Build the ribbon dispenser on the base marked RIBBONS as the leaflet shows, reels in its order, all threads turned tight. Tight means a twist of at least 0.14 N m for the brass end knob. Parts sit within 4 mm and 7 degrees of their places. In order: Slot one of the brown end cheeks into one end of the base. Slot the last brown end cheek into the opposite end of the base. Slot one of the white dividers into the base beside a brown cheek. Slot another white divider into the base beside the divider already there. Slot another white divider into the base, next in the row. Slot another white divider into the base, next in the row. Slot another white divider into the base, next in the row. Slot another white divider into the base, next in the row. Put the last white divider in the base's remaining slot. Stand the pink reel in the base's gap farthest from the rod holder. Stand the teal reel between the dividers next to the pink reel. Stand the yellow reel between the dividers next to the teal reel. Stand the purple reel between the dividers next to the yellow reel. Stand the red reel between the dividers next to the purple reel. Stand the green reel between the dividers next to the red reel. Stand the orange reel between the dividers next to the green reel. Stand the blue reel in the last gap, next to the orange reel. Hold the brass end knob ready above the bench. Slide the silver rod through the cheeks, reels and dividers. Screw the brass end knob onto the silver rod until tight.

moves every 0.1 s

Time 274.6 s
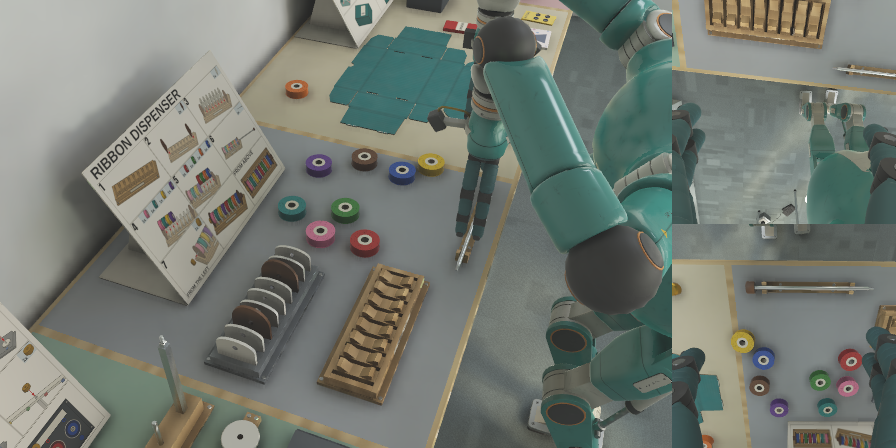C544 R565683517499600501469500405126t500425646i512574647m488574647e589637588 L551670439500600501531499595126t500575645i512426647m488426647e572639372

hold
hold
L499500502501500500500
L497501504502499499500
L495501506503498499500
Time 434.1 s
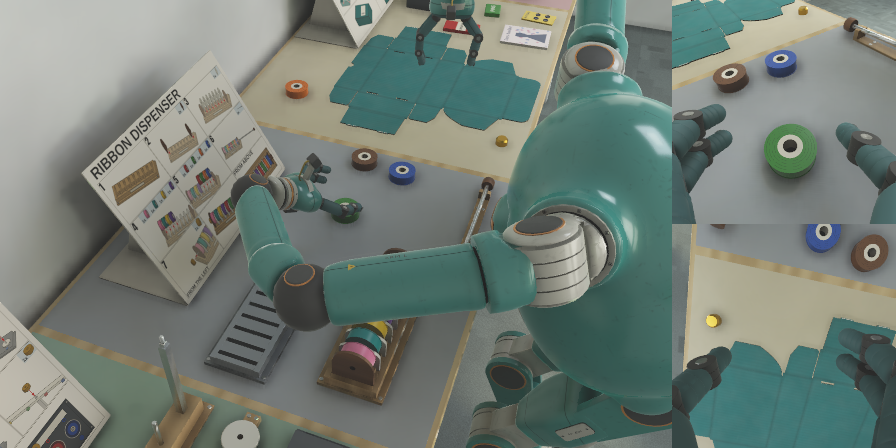C544 R557697583497599483401500515087t500448646i512551647m488552647e633649593 L500730512564547561562515423088t500552646i512446646m488449646e490690408

R504498515499510500500
hold
R500500500
hold
L501501500
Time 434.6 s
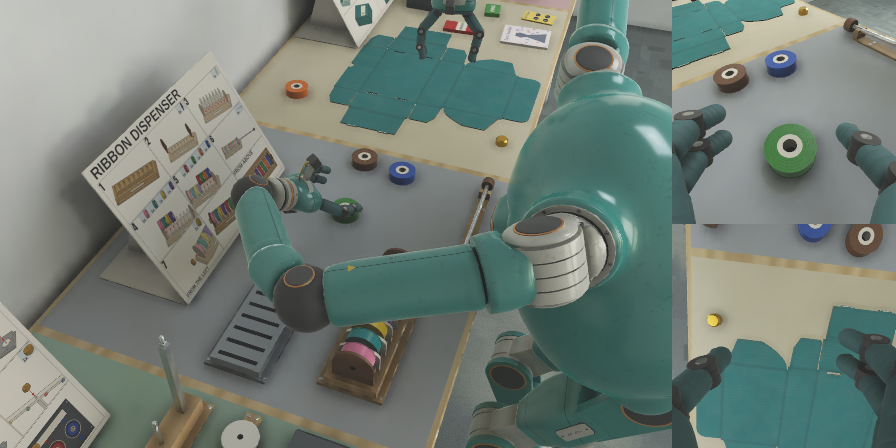C544 R558696585496598483402500521087t500448646i512551647m488552647e635649593 L500730512564547561562515423088t500552646i512446646m488449646e490691407

L504508502
L506515504500501500500
L506520504
L504521503
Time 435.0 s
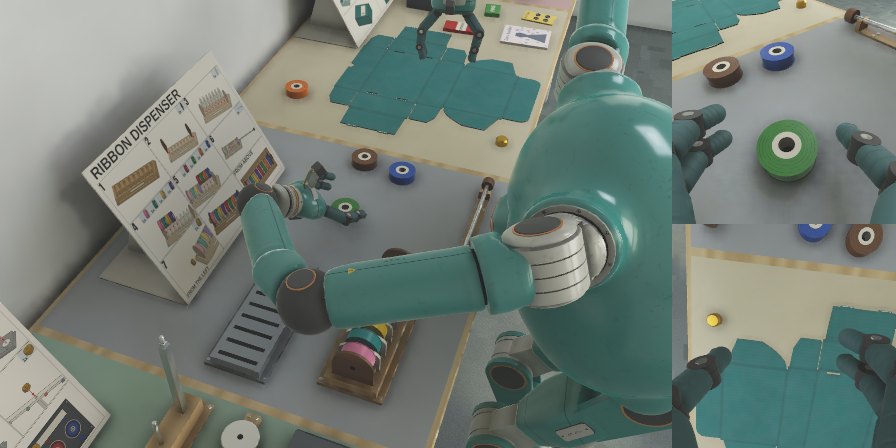C544 R558696585496598483402500520087t500448646i512551647m488552647e635649593 L503736513565547560561515422088t500552646i512446646m488449646e490694409

L502520501
L502516501
L501509501
hold
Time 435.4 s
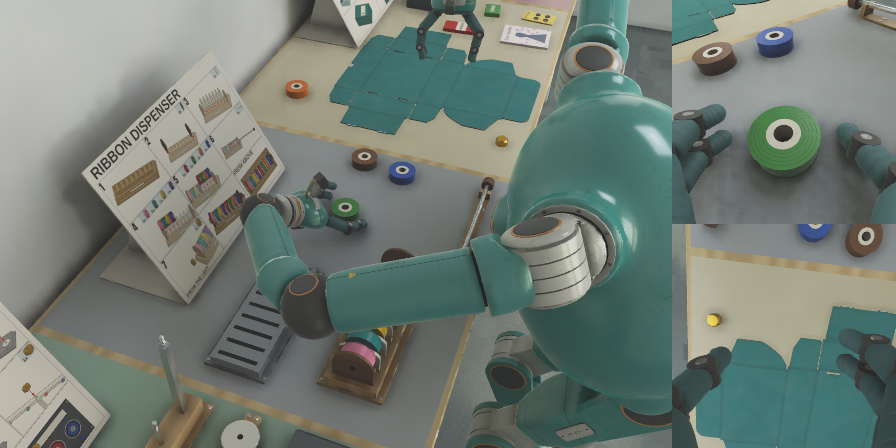C544 R558696585496598483402500520087t500448646i512551647m488552647e635649593 L503742514565547560561515422088t500552646i512446646m488449646e491698410

hold
hold
Lt500484500m500518500
Lm500520500
hold
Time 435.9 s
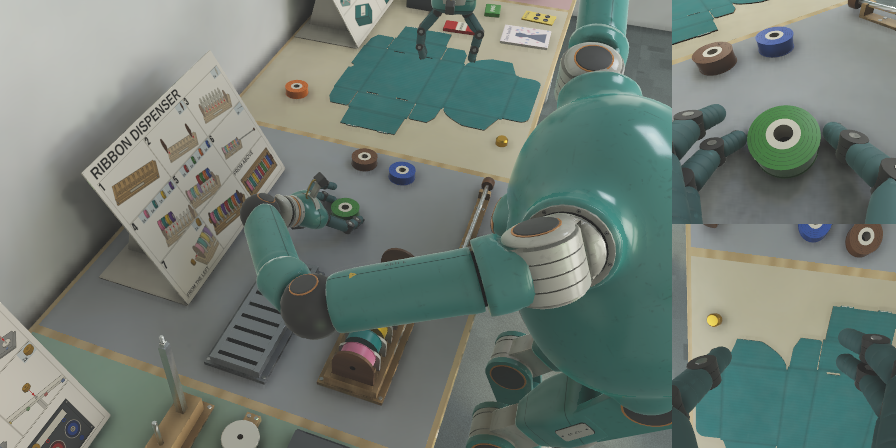C544 R558696585496598483402500520087t500448646i512551647m488552647e635649593 L503742514565547560561515422067t500539646i512446646m488464647e491698410

hold
Lt500497499m500504500
Lt500493498m500506500
Lt500491498m500508500
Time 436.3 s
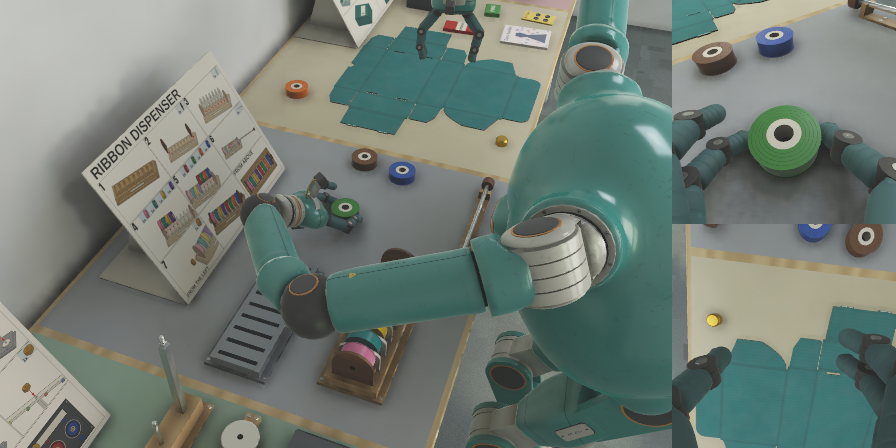C544 R558696585496598483402500520087t500448646i512551647m488552647e635649593 L503742514565547560561515422063t500536645i512446646m488466647e491698410

Lt500490498m500511499
Lt500490499m500514498
Lm500516496
Lt500492500m500518496
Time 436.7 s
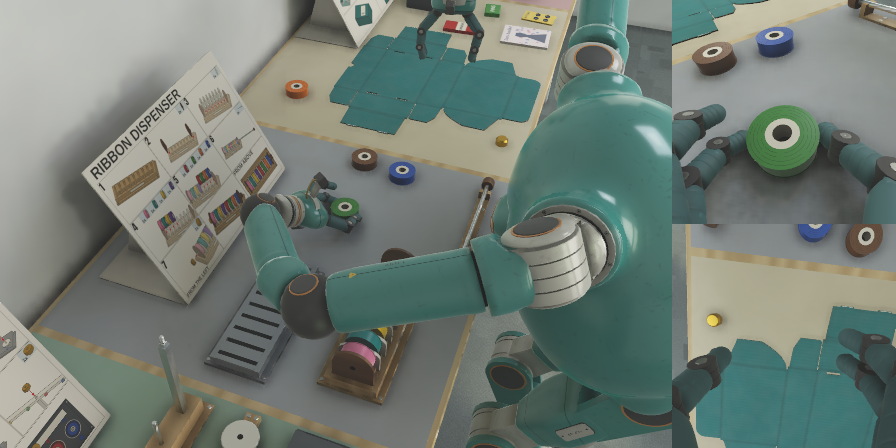C544 R558696585496598483402500520087t500448646i512551647m488552647e635649593 L503742514565547560561515422062t500535645i512446646m488466647e491698410

hold
L500498500
L500486500e497489498
L500472500e495481496
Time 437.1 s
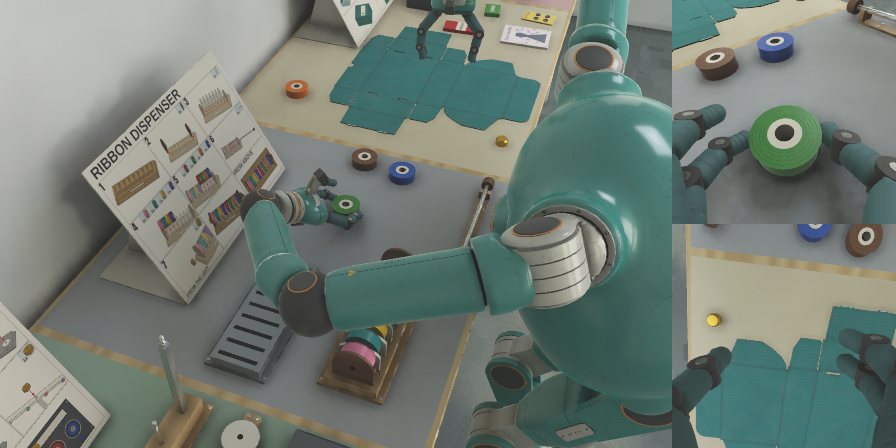C544 R558696585496598483402500520087t500448646i512551647m488552647e635649593 L503738514565547560561515422062t500536646i512446646m488468647e491696410

L500457500e494474494
L500448497499499502500
L503446487493497507500
R500500500 L508453475487495512500
